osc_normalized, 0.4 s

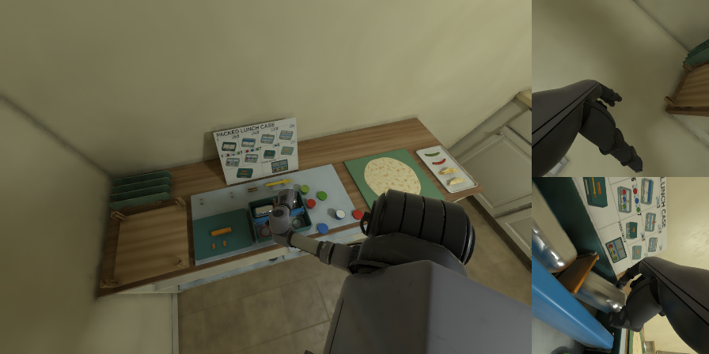R 254 -456 93, -39 -49 -78, 63 -76 16, 25, tips 15 18 124, 23 72 125, 5 45 63, -12 43 56, -28 40 51. L 386 238 296, 52 30 -80, -83 -7 -56, 96, tips 15 12 123, 26 -105 124, 5 -106 125, -16 -106 122, -40 -102 103. Base. Camera 191 -60 953, 23 -45 -86, -89 -46 0

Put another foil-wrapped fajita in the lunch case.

[0.003, -0.001, -0.030, 0.000, 0.000, 0.000, 0.79, 0.000, 0.000, 0.000, 0.000, 0.000, 0.000, 0.000, 0.000, 0.000, 0.000, 0.000, 0.000, 0.000, 0.000, 0.000, 0.000, 0.000, 0.000, 0.000, 0.000, 0.000, -1.00, 0.000, 0.000, 0.000, 0.000, 0.000, 0.000, 0.000, 0.000, 0.000, 0.000, 0.000, 0.000, 0.000, 0.000, 0.000, 0.000, 0.000, 0.000]
